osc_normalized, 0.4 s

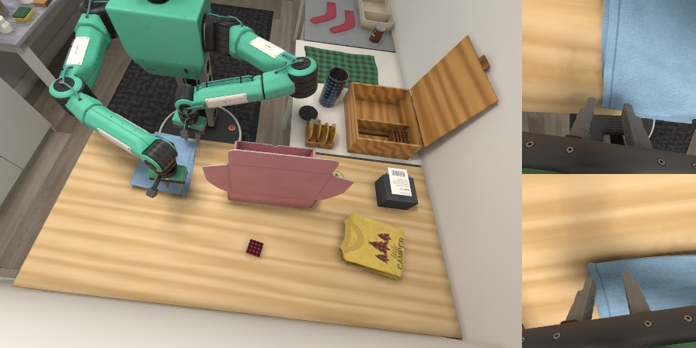R 658 139 76, 0 -7 -100, 4 -100 7, 36. L 450 157 74, 5 -9 -100, -8 -99 8, 36. Base. Camera 991 431 888, -46 1 -89, -10 99 7

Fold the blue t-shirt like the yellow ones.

[-0.009, 0.087, -0.036, -0.011, -0.007, -0.051, 0.34, -0.032, 0.002, -0.035, -0.016, 0.005, 0.099, 0.35, 0.000, 0.000, 0.000]
